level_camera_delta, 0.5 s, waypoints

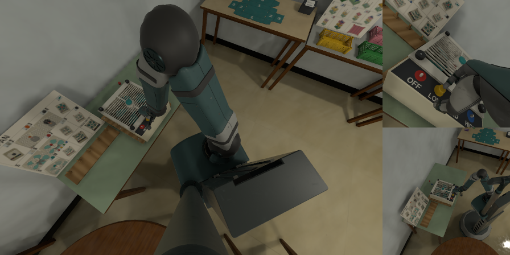R -251 690 327, -1 100 0, -85 -1 52, 17, tips 16 25 124, 15 71 126, 7 43 70. Base. Camera 1573, 0 93 36, 100 0 0

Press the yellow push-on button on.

R503521499500500500501t500500500i500499500m500501504 B500500500
